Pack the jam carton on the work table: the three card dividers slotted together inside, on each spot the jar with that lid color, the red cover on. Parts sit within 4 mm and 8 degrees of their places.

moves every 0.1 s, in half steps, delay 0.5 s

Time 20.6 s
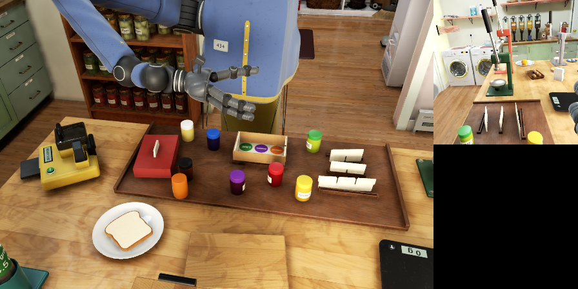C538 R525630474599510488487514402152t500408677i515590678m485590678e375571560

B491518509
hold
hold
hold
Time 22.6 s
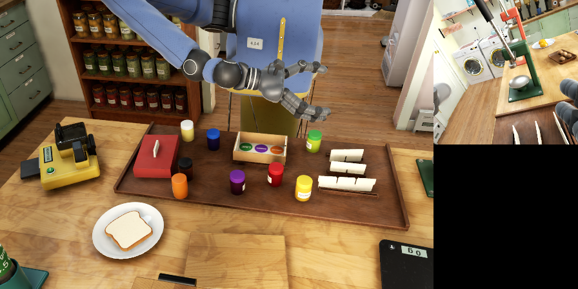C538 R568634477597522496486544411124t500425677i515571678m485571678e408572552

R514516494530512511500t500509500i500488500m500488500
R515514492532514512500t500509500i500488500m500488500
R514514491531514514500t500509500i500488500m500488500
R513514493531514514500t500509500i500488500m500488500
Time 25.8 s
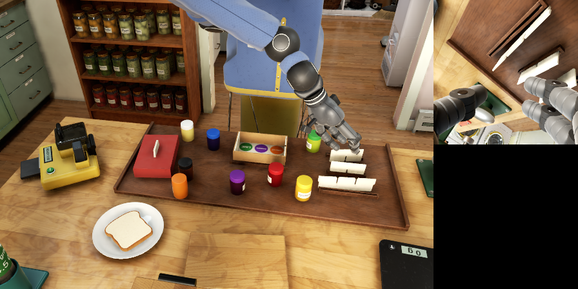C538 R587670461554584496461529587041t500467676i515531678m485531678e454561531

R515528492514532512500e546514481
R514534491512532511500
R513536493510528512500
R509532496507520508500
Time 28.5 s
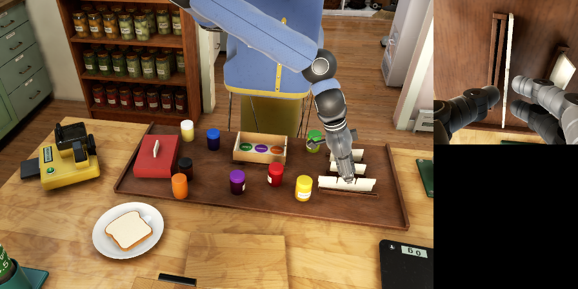C538 R591693457533594496511501599010t500483676i515516678m485516678e475571520

hold
Rt500501500i500499500m500499500
Rt500508497i500494498m500494498
Rt500513495i500490496m500490496
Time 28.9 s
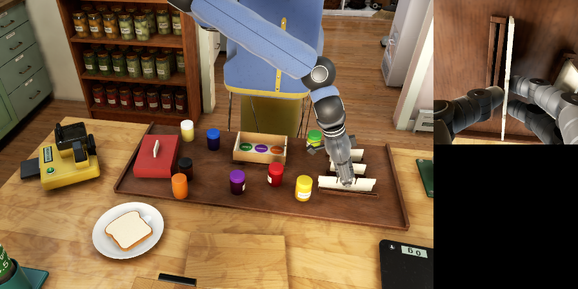C538 R591698457533594496511501599002t500487675i515512677m485512677e476573519

Rt500497501i500502501m500502501
Rt500501500i500498500m500498500
Rt500507497i500494498m500494498
R502496501t500512495i500490496m500490496
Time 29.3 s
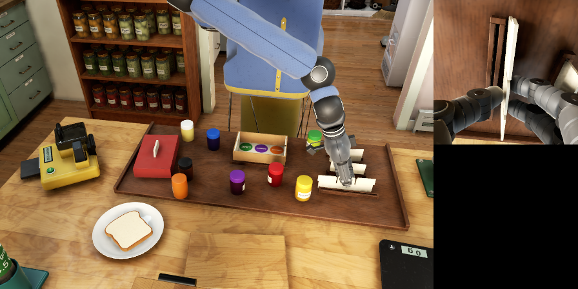C538 R591698457533594496511501599003t500487676i515512677m485512677e476573519

R502484501
R501468503t500511495i500491496m500491496
R495452509
R486442515
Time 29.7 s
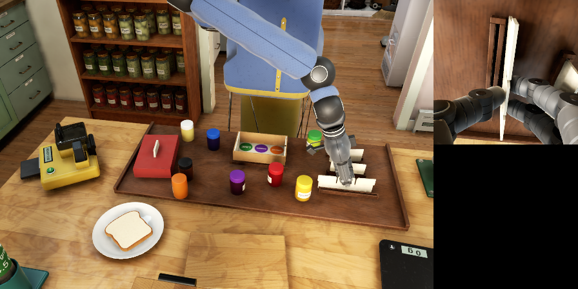C538 R591698457533594496511501599001t500488676i515512678m485512678e476573519

R466442527
R448448541502502501500e442464533
R432464553e430470536
R423478557503502499500e418478537
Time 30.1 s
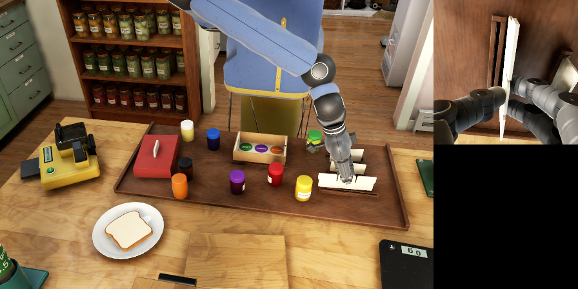C538 R591693457533594496511501599000t500490675i515510677m485510677e475570521

R422490561503502499500
R420494560504502500500
R422498561504502502500e420494538
R422500561504502502500e422492543
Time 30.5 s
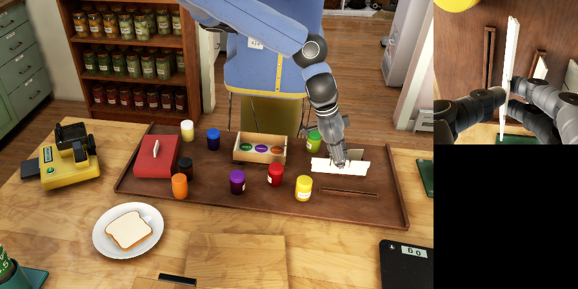C538 R582682464533594495512501599000t500490675i515510677m485510677e462561528

R422500561e420496547
R421500563504502500500e421500549
R424500560e423502550
R427500555502502501500e428504548
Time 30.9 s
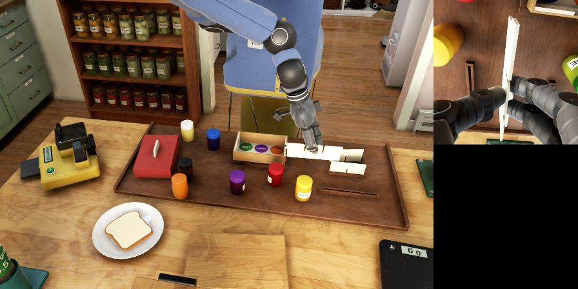C538 R566680476534594496514500599000t500490675i515510677m485510677e447559535

R437506549502502501500e440506543
R450510540504502502500
R471512526
R486512513
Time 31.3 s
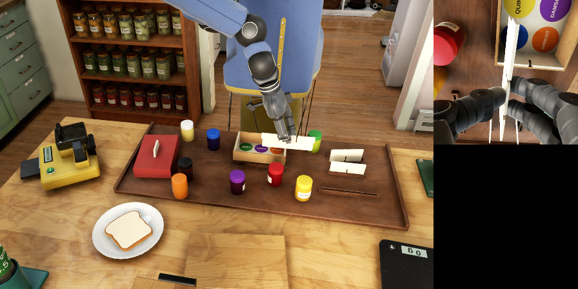C538 R545680491534594497516498599000t500490675i515510677m485510677e425557549

R496508507
R501502503
hold
hold
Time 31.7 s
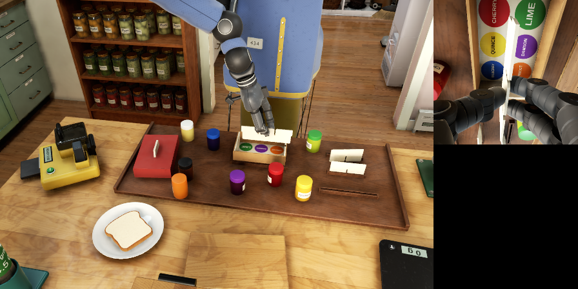C538 R533681500534594497517497598000t500490675i515510677m485510677e415558556

R500502500504498500500
R499508497507498499500
R500514496507498499500
R503516499
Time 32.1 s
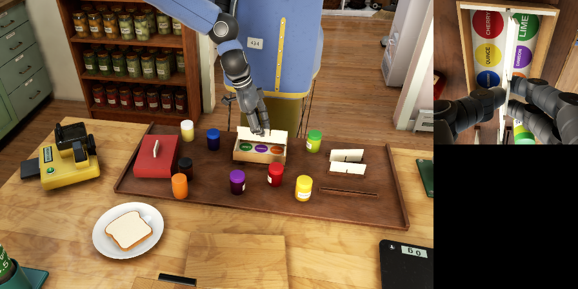C538 R530683501534594497517497598000t500490675i515510677m485510677e414559557

R504520502
R504526502
R504528502e500516487
R502524501e498514490
